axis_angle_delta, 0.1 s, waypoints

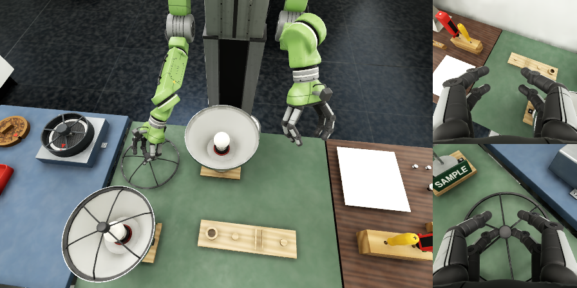R 474 -299 85, 51 -39 -77, -62 -79 -1, 43, tips 19 -30 147, 18 30 147, -18 18 147, -18 -18 147. L 486 238 343, 62 23 -74, 35 -94 0, 54, tips 18 35 146, 18 -35 147, -18 -35 146, -18 35 147. Base. Camera 833 37 890, -48 -7 -88, -11 99 -2

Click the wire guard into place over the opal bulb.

right position: 0.0 1.2 5.1; rotation: -0.85 -0.35 0.40 0.1; gripper: 4.3; thumb: 0.0 0.0 0.0; index: 0.0 0.0 0.0; middle: 0.0 -1.5 -0.6; ring: 0.0 1.4 -0.5
left position: 0.0 0.0 0.0; rotation: 0.07 -0.31 -0.95 0.3; gripper: 5.4; index: 0.0 0.0 0.0; ring: 0.0 0.0 0.0
base: 0.0 0.0 0.0
